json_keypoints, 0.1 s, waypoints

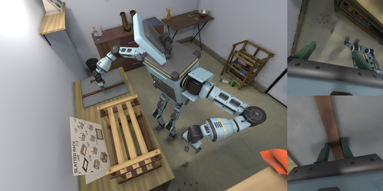R 421 -593 24, 0 0 -100, -31 -95 0, 36. L 261 435 136, 0 0 -100, 0 -100 0, 110. Base. Camera 632 534 1084, -35 -53 -77, -77 63 -9
{"right": {"points": [421.2, -593.4, 143.7, 429.5, -566.6, 23.8, 412.2, -619.5, 23.7]}, "left": {"points": [260.9, 435.2, 255.5, 260.8, 369.7, 135.8, 261.0, 499.7, 135.2]}, "base": [0.0, 0.0, 0.000]}

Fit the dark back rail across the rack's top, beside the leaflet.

{"right": {"points": [419.8, -592.7, 138.7, 428.9, -566.2, 18.8, 411.0, -618.9, 18.7]}, "left": {"points": [260.8, 434.7, 255.6, 260.9, 369.6, 135.6, 260.8, 499.6, 135.6]}, "base": [0.0, 0.1, 0.000]}
